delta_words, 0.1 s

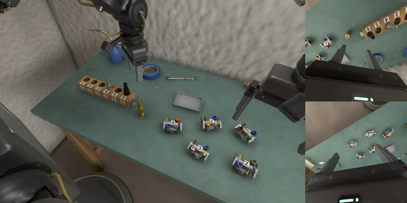R 225 273 162, 0 100 0, -78 0 62, 110. L -63 368 455, 0 100 0, -43 0 90, 60. Camera 572, 0 76 65, 100 1 0

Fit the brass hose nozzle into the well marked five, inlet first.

R right 0 L right 8 down 35 near 29 cw 9
